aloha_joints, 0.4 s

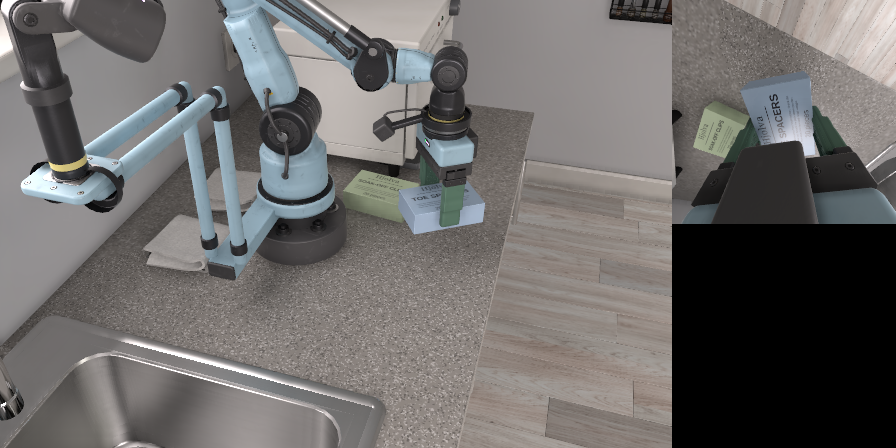R joints -8 -20 125 0 90 -26, 221 30 89, 1 -1 -100, 56 -83 1, 70. Camera 357 -804 669, -27 76 -59, 95 33 -2
[-0.143, -0.342, 2.175, -0.008, 1.566, -0.448, 0.74]

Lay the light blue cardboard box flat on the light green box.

[-0.564, -0.606, 2.040, 0.002, 1.566, 0.420, 0.68]
